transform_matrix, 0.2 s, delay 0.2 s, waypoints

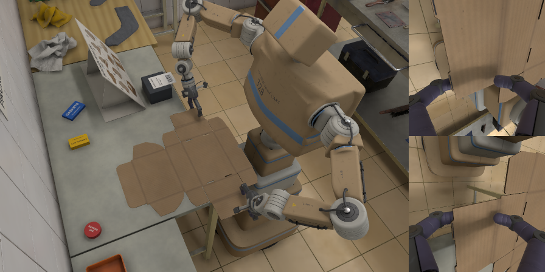R 286 -235 -4, -7 52 -85, 1 85 52, 48, tips 0 -33 130, 0 32 131. L 290 237 -3, -7 -52 -85, -1 -86 52, 48, tips 0 32 130, 0 -32 131. Base. Camera 728 680 1189, -28 -53 -80, -91 42 5
right matrix: -0.998 0.014 -0.066 0.286 -0.023 0.853 0.521 -0.235 0.064 0.521 -0.851 -0.004; gripper: 0.048; thumb: 0.000 -0.033 0.130; index: 0.000 0.032 0.131
left matrix: 0.997 -0.007 -0.072 0.290 -0.043 -0.856 -0.515 0.237 -0.058 0.517 -0.854 -0.003; gripper: 0.048; thumb: 0.000 0.032 0.130; index: 0.000 -0.032 0.131
base: 0.000 0.000 0.000

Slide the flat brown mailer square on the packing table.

right matrix: -0.994 0.015 -0.106 0.286 -0.020 0.946 0.324 -0.227 0.106 0.324 -0.940 0.006; gripper: 0.047; thumb: 0.000 -0.033 0.131; index: 0.000 0.032 0.130
left matrix: 0.994 -0.007 -0.109 0.289 -0.042 -0.945 -0.324 0.228 -0.101 0.327 -0.940 0.007; thumb: 0.000 0.033 0.130
